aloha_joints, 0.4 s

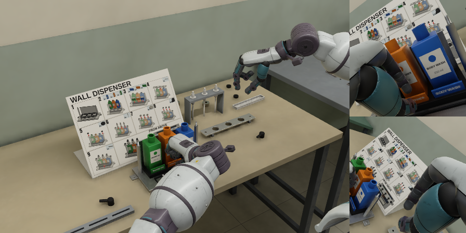R joints 120 42 -67 101 79 -58 14, 821 -33 1083, 19 20 -96, 66 69 28, 5, tips 21 40 153, 24 76 155, 9 54 93. L joints 92 52 -66 117 9 -78 83, 824 231 858, 47 6 -88, -84 -27 -47, 3, tips 21 -42 153, 24 -76 154, 9 -55 83. Torso joints 318. Base. Camera -122 672 1671, 77 -36 -52, -43 -90 -2
[1.600, 0.916, -1.158, 2.050, 0.149, -1.353, 1.440, 0.03, 0.021, -0.042, 0.153, 0.024, -0.076, 0.154, 0.009, -0.055, 0.083, 2.103, 0.734, -1.178, 1.761, 1.386, -1.011, 0.238, 0.04, 0.021, 0.040, 0.153, 0.024, 0.076, 0.155, 0.009, 0.054, 0.093, 0.318, 0.000, 0.000, 0.000]

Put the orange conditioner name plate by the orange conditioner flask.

[1.606, 0.921, -1.173, 2.053, 0.124, -1.342, 1.464, 0.04, 0.021, -0.041, 0.153, 0.024, -0.077, 0.155, 0.009, -0.054, 0.091, 2.103, 0.734, -1.178, 1.761, 1.386, -1.011, 0.238, 0.04, 0.021, 0.040, 0.153, 0.023, 0.076, 0.155, 0.008, 0.054, 0.092, 0.317, 0.000, 0.000, 0.000]
